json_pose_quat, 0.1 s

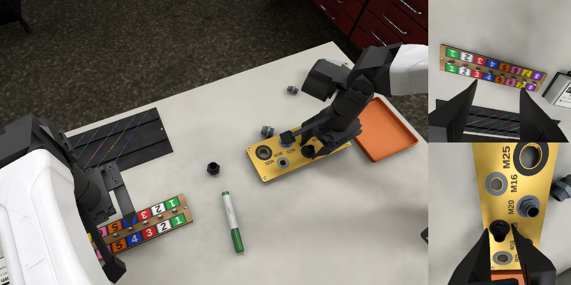R 373 -118 33, -1 0 -100, 100 1 -1, 40. L 415 351 115, 1 5 -100, 5 100 5, 75. Camera 241 217 612, 42 -23 -88, -52 -85 -3
{"right": {"position": [0.373, -0.118, 0.033], "rotation": [0.004, -0.703, -0.712, 0.001], "gripper": 0.040}, "left": {"position": [0.415, 0.351, 0.115], "rotation": [0.002, 0.027, 0.999, 0.026], "gripper": 0.075}}

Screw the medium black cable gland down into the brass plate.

{"right": {"position": [0.371, -0.119, 0.033], "rotation": [0.003, -0.688, -0.726, 0.001]}, "left": {"rotation": [0.002, 0.028, 0.999, 0.026]}}
